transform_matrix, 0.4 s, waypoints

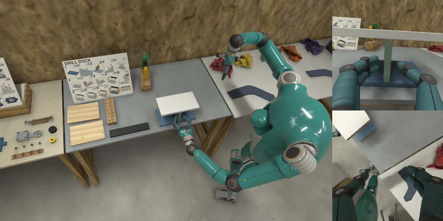R 378 -296 313, 0 0 -100, 0 -100 0, 84, tips 0 -51 146, 12 49 147, -12 50 147. L 579 -40 72, 50 -87 0, -87 -50 0, 40, tips 0 29 145, 12 -28 146, -12 -27 147. Base. Camera 561 758 1235, 9 -58 -81, -97 -24 7
right matrix: 1.000 0.001 0.001 0.378 0.001 -1.000 0.002 -0.296 0.001 -0.002 -1.000 0.313; gripper: 0.084; thumb: 0.000 -0.051 0.146; index: 0.012 0.049 0.147; middle: -0.012 0.050 0.147
left matrix: 0.000 -0.868 0.497 0.579 0.004 -0.497 -0.867 -0.040 1.000 0.002 0.003 0.072; gripper: 0.040; thumb: 0.000 0.029 0.145; index: 0.012 -0.028 0.146; middle: -0.012 -0.027 0.147
base: 0.000 0.000 0.000

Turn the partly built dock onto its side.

right matrix: 1.000 0.001 0.002 0.378 0.001 -1.000 0.003 -0.296 0.002 -0.003 -1.000 0.313; index: 0.012 0.050 0.147
left matrix: 0.000 -0.864 0.504 0.618 0.000 -0.504 -0.864 -0.100 1.000 0.000 0.000 0.070; gripper: 0.041; middle: -0.012 -0.028 0.147
